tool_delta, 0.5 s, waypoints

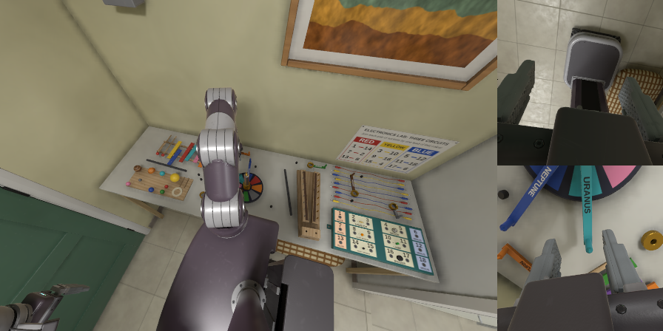R -77 789 523, 4 100 -8, -70 -3 -71, 48. L -507 610 -99, 0 100 0, 26 0 97, 94. Base. Head -75 58. Camera 923, 0 85 53, 100 0 0

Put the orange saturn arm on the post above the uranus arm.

R367450502500481459516 L500501500500500500500 B500500500
